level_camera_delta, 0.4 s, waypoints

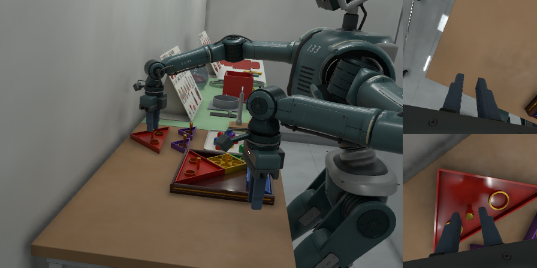R -140 464 1419, 0 100 1, 44 -1 90, 28. L 142 396 772, 0 100 0, -13 0 99, 20. Base. Camera 517, 2 32 95, 100 -8 0

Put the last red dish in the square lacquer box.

R500514500501500500492 L500500500 B499500500
